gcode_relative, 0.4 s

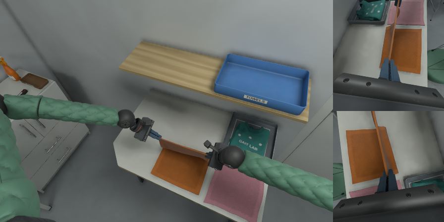R 646 -40 160, 25 47 -85, 96 0 29, 3. L 636 221 178, 23 -62 -75, -96 0 -29, 3. Base. Camera 210 -90 1072, 53 31 -79, 42 -90 -7

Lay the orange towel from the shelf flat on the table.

T1 G91 G1 X-27.1 Y-2.5 Z-25.8 A-0.2 B-3.5 C0.0 S0.1
T2 G91 G1 X-30.2 Y-1.6 Z-28.6 A0.1 B-3.4 C-0.1 S0.0
